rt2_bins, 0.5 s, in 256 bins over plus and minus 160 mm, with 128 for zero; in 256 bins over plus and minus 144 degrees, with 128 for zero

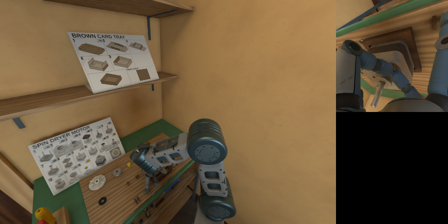R 446 29 99, 28 -29 -91, 71 70 0, 3, tips 0 -10 127, 110 0 149, 0 12 128, -109 0 149. Base. Camera 24 129 728, 80 -33 -50, -38 -92 0

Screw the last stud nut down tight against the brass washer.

0 123 127 128 128 128 78 255 128 128 128 124 128 130 128 128 128 135 128 132 128 128 128
